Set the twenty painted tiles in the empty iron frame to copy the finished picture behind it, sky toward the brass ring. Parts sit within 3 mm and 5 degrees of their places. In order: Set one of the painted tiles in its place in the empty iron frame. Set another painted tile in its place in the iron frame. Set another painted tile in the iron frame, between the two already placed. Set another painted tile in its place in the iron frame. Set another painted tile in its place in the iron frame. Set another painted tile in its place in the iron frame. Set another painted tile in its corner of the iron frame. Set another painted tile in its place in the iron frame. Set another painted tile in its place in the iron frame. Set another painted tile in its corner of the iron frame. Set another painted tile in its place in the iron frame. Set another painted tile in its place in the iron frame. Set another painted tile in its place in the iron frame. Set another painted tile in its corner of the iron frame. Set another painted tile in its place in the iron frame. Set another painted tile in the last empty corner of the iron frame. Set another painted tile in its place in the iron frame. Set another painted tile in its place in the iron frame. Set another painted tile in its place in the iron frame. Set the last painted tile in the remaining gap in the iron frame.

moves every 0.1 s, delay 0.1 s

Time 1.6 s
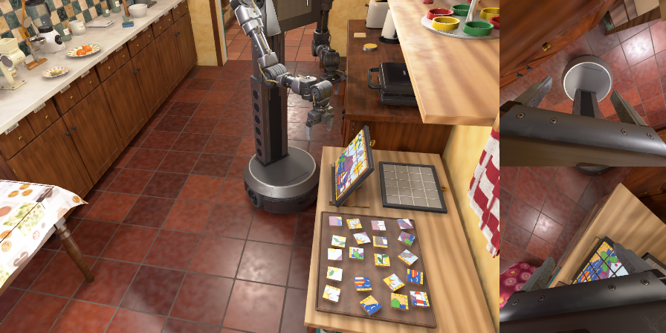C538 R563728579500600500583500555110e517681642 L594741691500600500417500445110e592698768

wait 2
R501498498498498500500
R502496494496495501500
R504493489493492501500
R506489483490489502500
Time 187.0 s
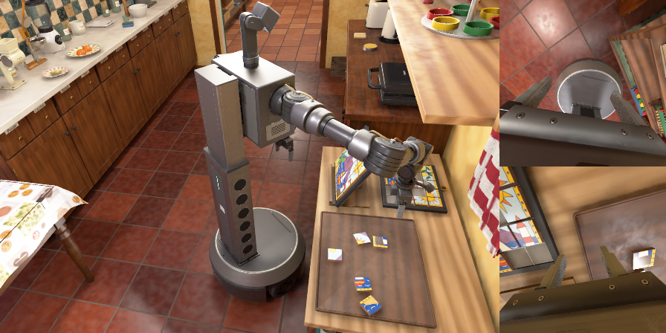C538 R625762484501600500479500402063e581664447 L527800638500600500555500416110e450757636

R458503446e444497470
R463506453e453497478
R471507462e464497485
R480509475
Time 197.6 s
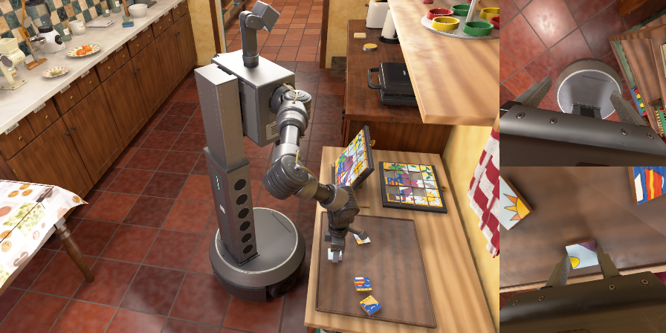C538 R560773447500600500483500401049e514665435 L527800638500600500555500416110e450756636

R513477508500504500500e510488498
R527477516500508500500e526491497
R544483525500513500500e546498496
R555490531500517501500e562505496
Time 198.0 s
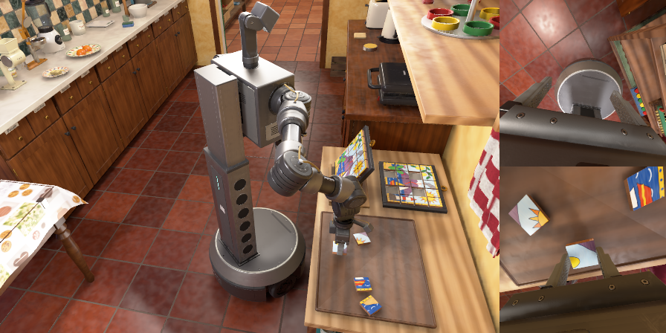C538 R571764454501600500471500404049e521661434 L527800638500600500555500416110e450757636

R559496535500519501500
R560498537500520500500
R559498538500520500500e570509511
R558499539500520500500e570510517
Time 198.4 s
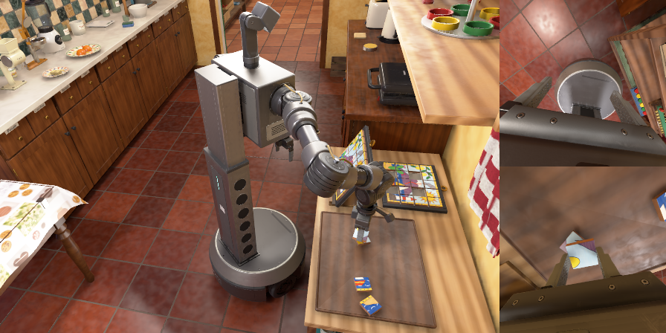C538 R592764465500600500451500413049e549664435 L527800638500600500555500416110e450757636

R558499540500519500500
R557500541500519500500
R556499542500519499500
R555499543500520499500
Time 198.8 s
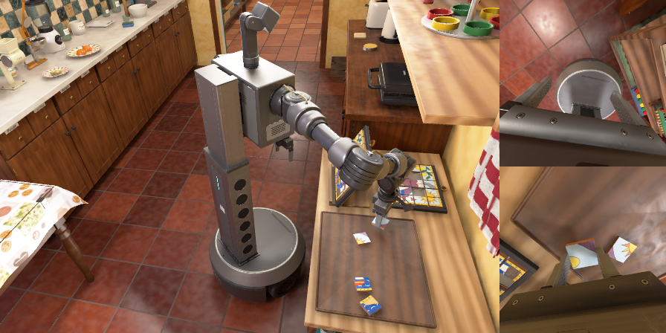C538 R614764480499600500430500428049e574666444 L527800638500600500555500416110e450757636

R554499546500520499500
R552500547500520500500
R550500549500520500500e554499547
R548500550500519500500e550497551
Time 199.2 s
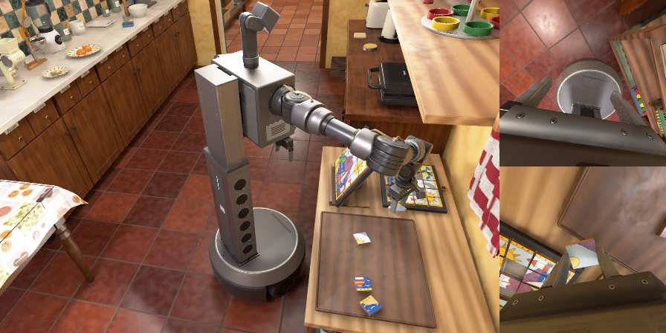C538 R634764497499600500414500449049e596666459 L527800638500600500555500416110e450757636

R546499552499519499500
R544499555500519500500
R541499557500520500500
R539500557500520500500
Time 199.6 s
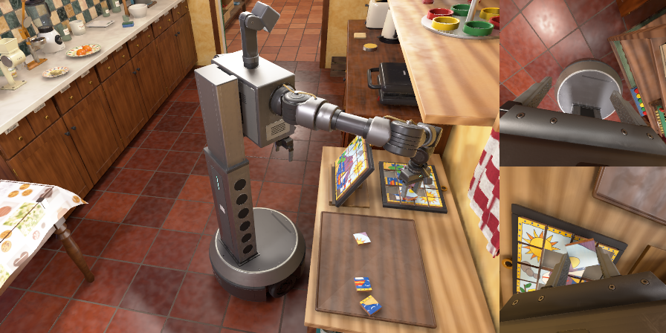C538 R652763517499600500404499472049e613666480 L527800638500600500555500416110e450757636

R537500560500520499500
R534501560500519499500
R528502556500519499500
R522504548500519500500e513507557
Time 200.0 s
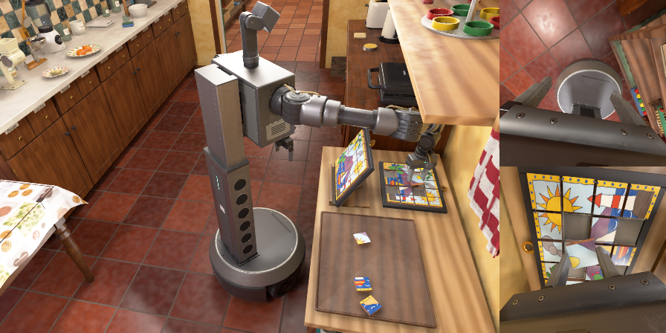C538 R665764539499600500400499498049e623669504 L527800638500600500555500416110e450757636

R516506537500518500500
R511506526500516500500
R505508513500512499500
R502508504500508499500
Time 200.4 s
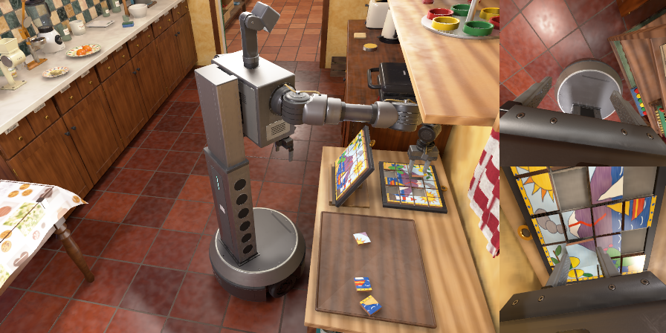C538 R670766550499600500402499519049e625672518 L527800638500600500555500416110e450757636

R500507499
R500504500
hold
hold
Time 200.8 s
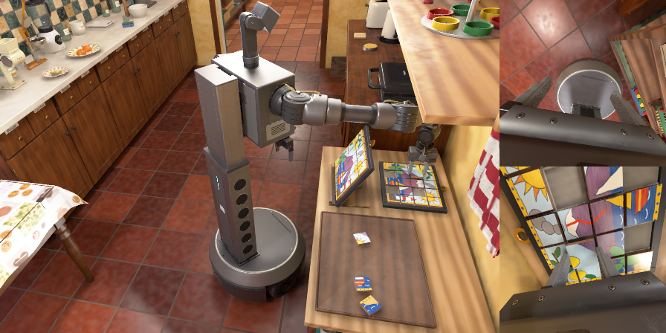C538 R670769550500600500403500522049e625673519 L527800638500600500555500416110e450757636

hold
hold
R499503499500500503500
R498506499500499505500
R498507500
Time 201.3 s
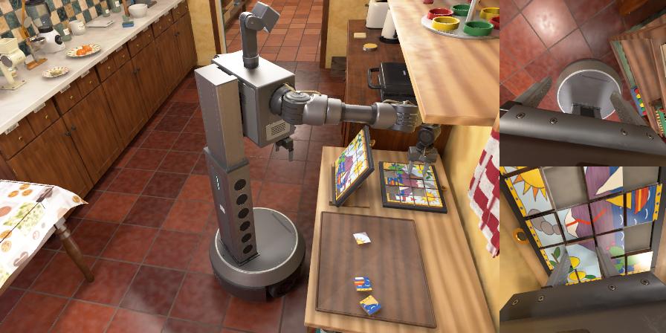C538 R670770550497600500402497522049e625675521 L527800638500600500555500416110e450757636

R499506500500499502500
R500504500
R500502499500500500511
hold
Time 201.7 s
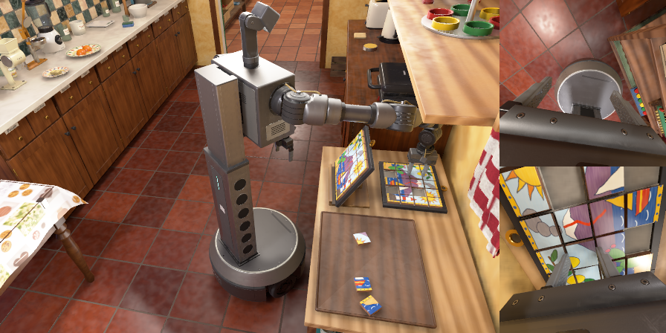C538 R670771550495600501402495521049e625676523 L527800638500600500555500416110e450757636

hold
hold
hold
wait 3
R500493499
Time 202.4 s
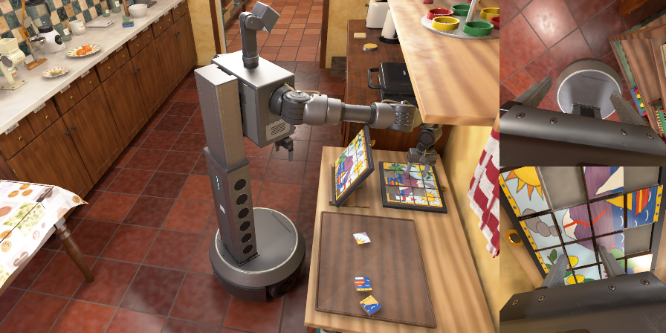C538 R670771550495600500402495521060e625676523 L527800638500600500555500416110e450757636

R498485496
R489479486500499500500
R477481474500498500503
R467486460500496500500
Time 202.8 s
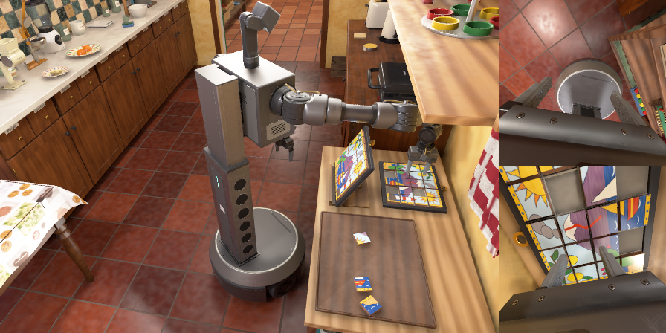C538 R666765546495600500402495520061e624671512 L527800638500600500555500416110e450757636

R463492452501495500500
R461496448500495500500e478490432
R461498448500495500500
R460499448500494500500
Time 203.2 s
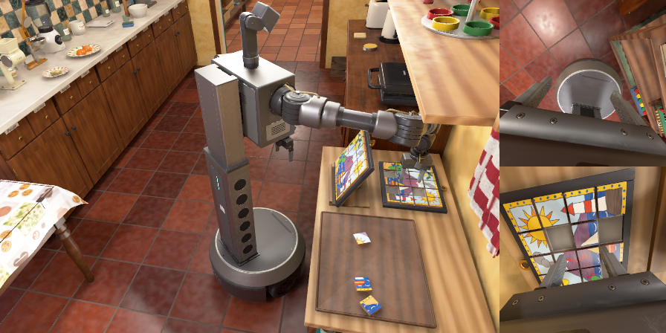C538 R651763527496600500401496514063e617668487 L527800638500600500555500416110e450757636

R461499447500494500500
R461500447500494500500
R461500447500495500500
R460500448500495500500
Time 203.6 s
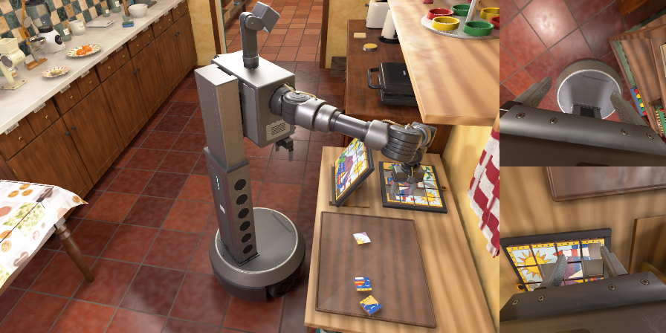C538 R636763508497600500400497506063e603667467 L527800638500600500555500416110e450757636

R460499448500495499500
R459500450500494499500
R457500450500494500500
R455500452500495500500e446496463 Le499500500
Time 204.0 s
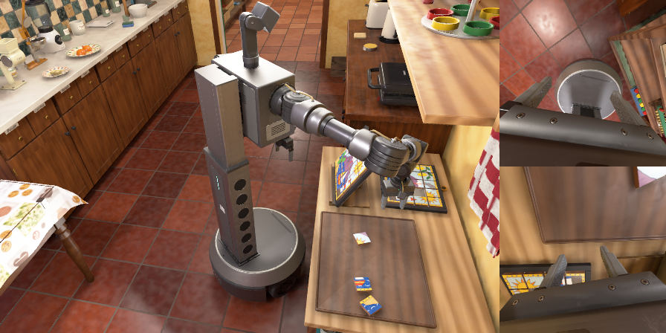C538 R620763489498600500400498499063e585665450 L527800638500600500555500416110e450757636

R453501454500495500500
R451502458500495499500
R450503460500494500500
R454505467500495500500e448494480
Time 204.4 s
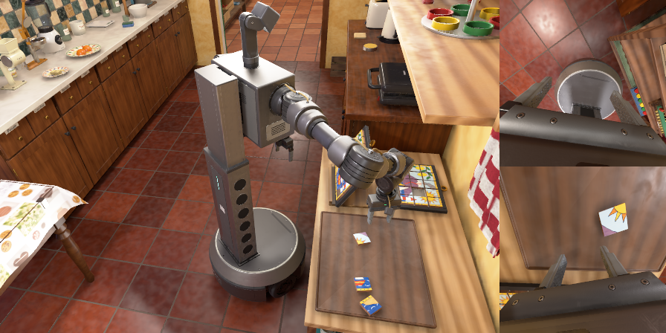C538 R601764472499600500400499492063e563663439 L527800638500600500555500416110e450757636

R462507475500495500500e457498486
R474510484500495499500e471500492
R484511490500495499500
R493510496
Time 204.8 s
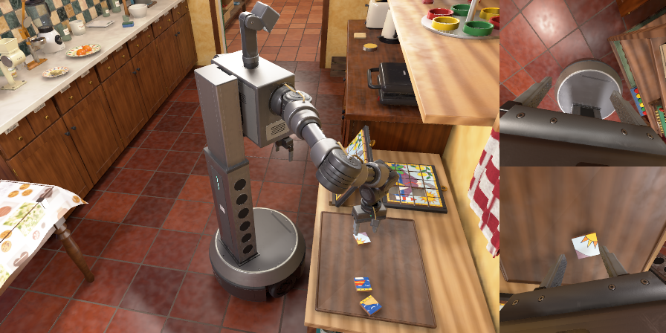C538 R589767465500600500401500484063e550662435 L527800638500600500555500416110e450757636

R498506499500498500500
R500503500
hold
hold
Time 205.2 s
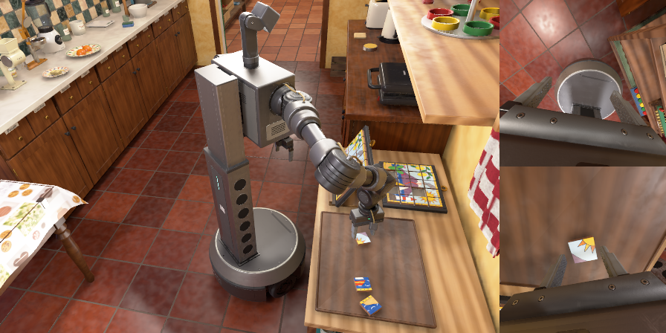C538 R589769465500600500401500483063e550662435 L527800638500600500555500416110e450757636

hold
R500505501
R499510501500499500500
R499512501
R500509500
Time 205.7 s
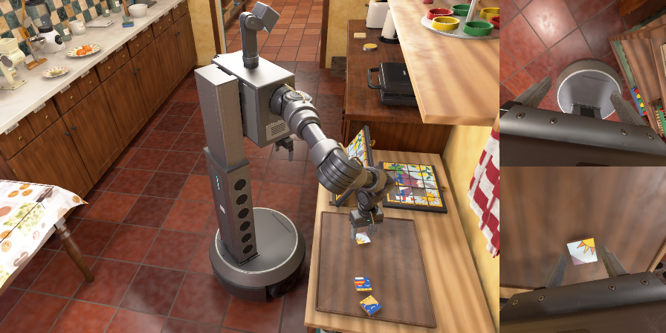C538 R589772465500600500402500482063e552663436 L527800638500600500555500416110e450757636

R500506500
R500503500
hold
hold
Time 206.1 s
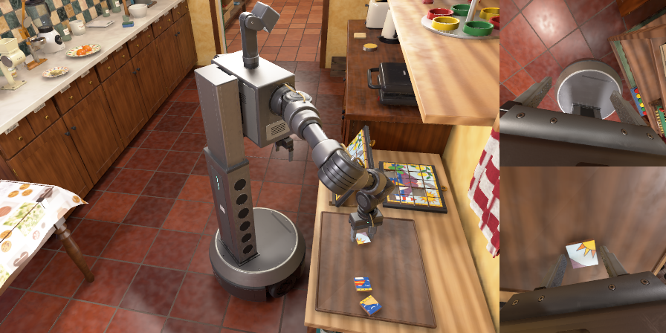C538 R589773465500600500402500482063e553663436 L527800638500600500555500416110e450757636

R500500501501500500481
hold
hold
hold
hold
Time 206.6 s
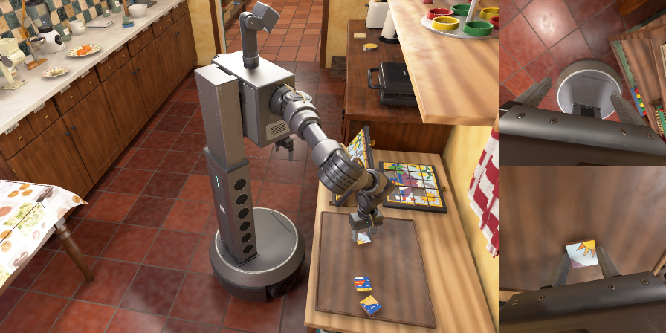C538 R589773465500600501402500482050e552664436 L527800638500600500555500416110e450757636

hold
hold
R500500500500500500490
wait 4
R500491500
R502483501
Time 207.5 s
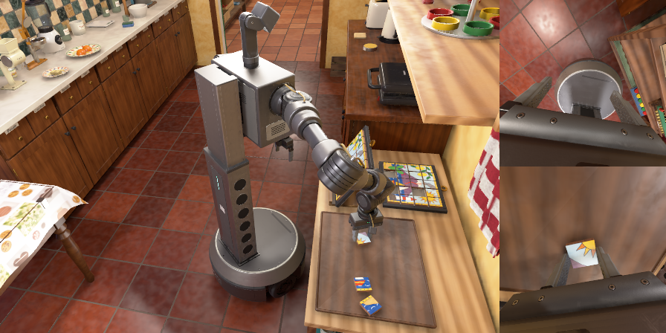C538 R589773465500600501402500482049e552663436 L527800638500600500555500416110e450757636

R511477509499496500500
R524478520499491500500e522500505
R539484531500485500500e540504512
R548490536500482500500e551507518
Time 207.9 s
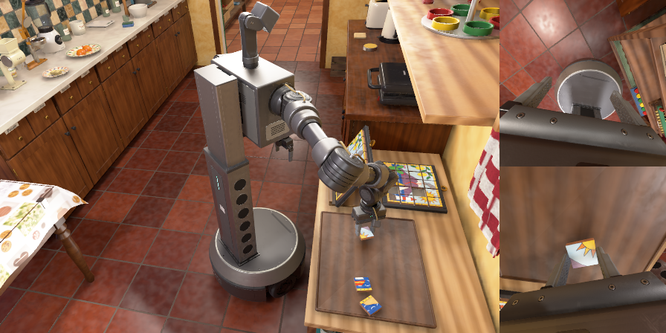C538 R595765470500600500403500475049e558662437 L527800638500600500555500416110e450757636

R553495538500480500500e558507525
R553497539500480500500
R552498538500480500500
R552500538499480500500
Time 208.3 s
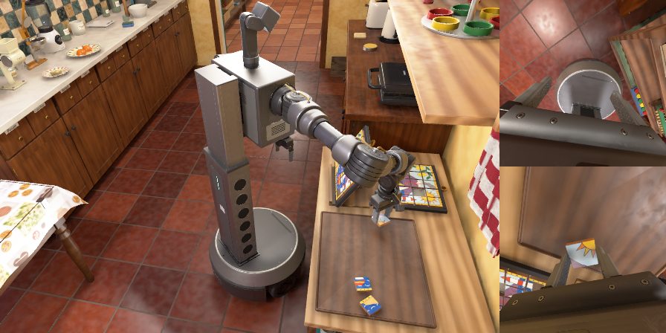C538 R617763485499600500414500448049e580665447 L527800638500600500555500416110e450757636

R552500538499479499500
R553500540500479499500
R551499540500479499500
R551499541500480500500
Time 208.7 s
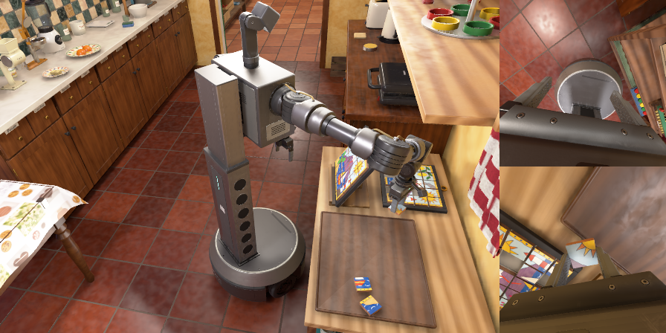C538 R635764497500600500429500429049e599667462 L527800638500600500555500416110e450757636

R549500542500480499500e539500549
R548501543500480499500
R543502542500479499500
R536503538499479500500
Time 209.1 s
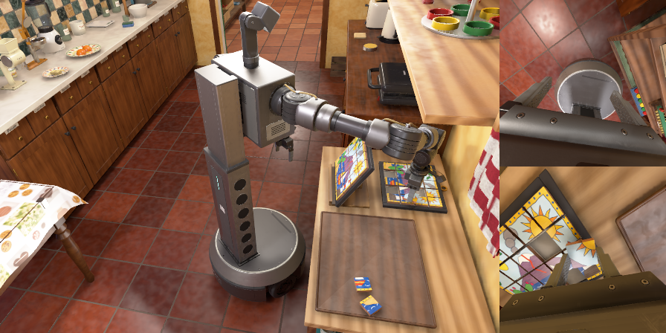C538 R654764513500600500450500413049e613667481 L527800638500600500555500416110e450757636

R526505529500481499500
R518506520500483499500
R509508510500488499500
R504508504500492500500
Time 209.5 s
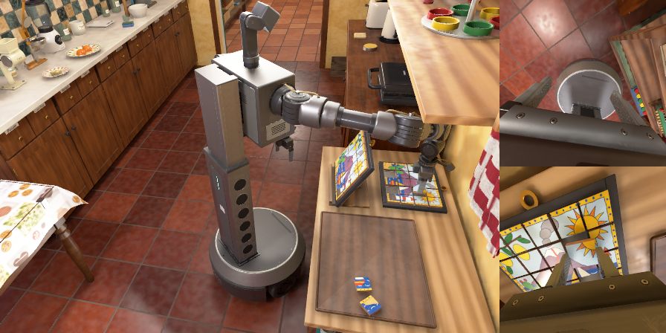C538 R664766523500600499473500404049e619669493 L527800638500600500555500416110e450757636

R500506500500496500500
R500503500
hold
hold
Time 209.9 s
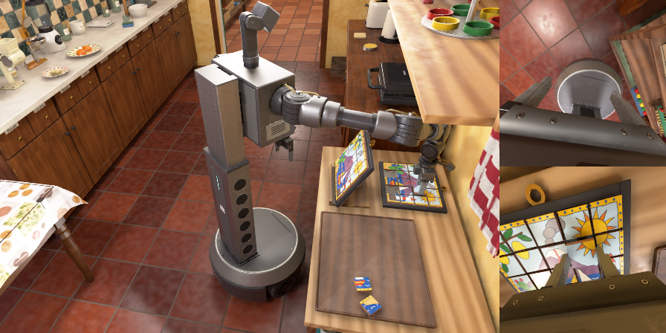C538 R664768524501600499478500402049e619670494 L527800638500600500555500416110e450757636

R500500500
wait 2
R499504500
R499507500500500501500
R499509500
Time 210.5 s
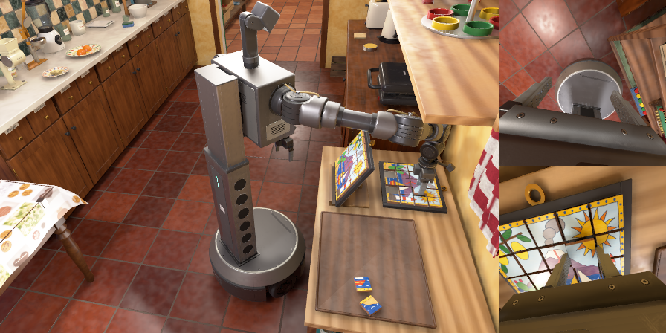C538 R664770524500600499478500402049e619671494 L527800638500600500555500416110e450757636

R500507500
R500504500
R500502500500500500511
hold
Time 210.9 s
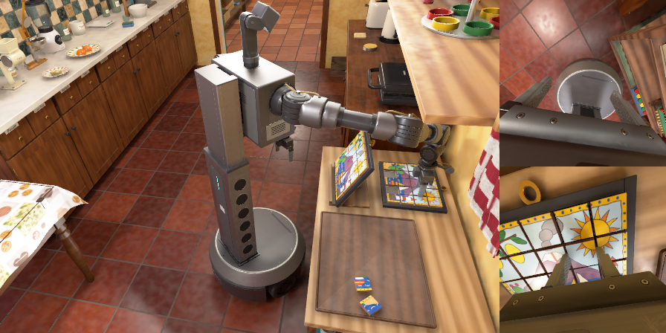C538 R664772523500600499478499402053e620672495 L527800638500600500555500416110e450757636

hold
hold
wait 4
R499492500
R498484498
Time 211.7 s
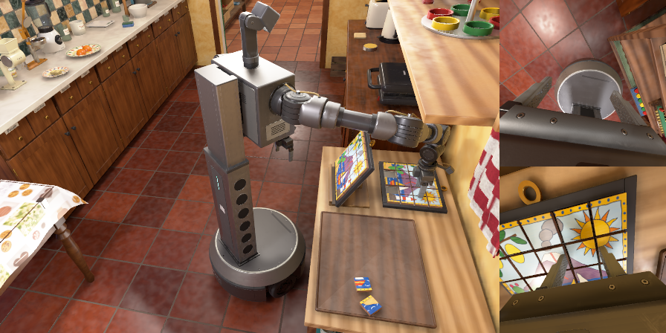C538 R664771523499600500478499402060e620672495 L527800638500600500555500416110e450757636

R490478487500499500500
R479479473500499500503
R468485458500498500500
R462490449500497500500
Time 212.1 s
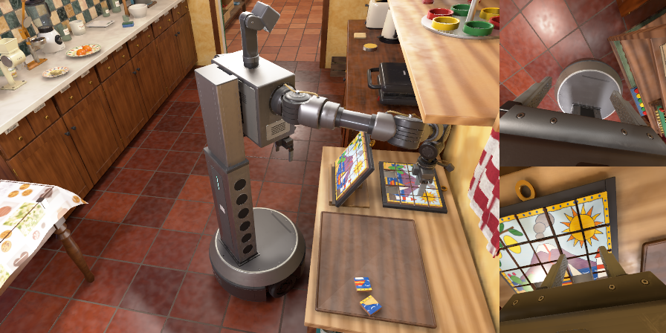C538 R657764515500600499480499402063e614667483 L527800638500600500555500416110e450757636

R458496444500497500500
R457498445500497500500
R457499445501497501500
R457499445500497501500
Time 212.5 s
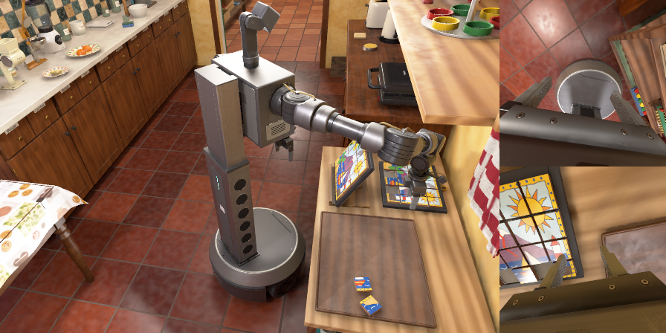C538 R641762495500600500484500401063e598666461 L527800638500600500555500416110e450757636

R457500444500497501500
R457500445500497500500e447499461
R458500445500497500500e446501464
R458500446e442501467
